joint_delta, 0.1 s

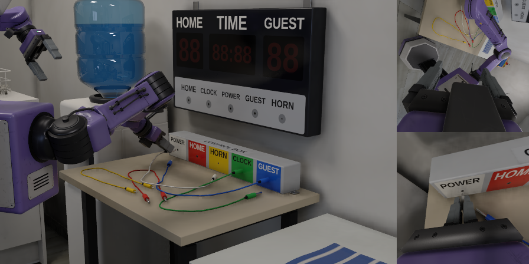R joints 114 28 50 85 38 78 81, 697 -259 846, 63 -44 -64, -57 -82 0, 10. L joints 156 21 35 78 46 -103 42, 464 60 1150, -22 -67 -71, -19 -69 70, 94. Torso joints 601. Camera -1030 -910 1305, 93 29 -21, 30 -95 0

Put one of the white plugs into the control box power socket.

R489497503469509488487490
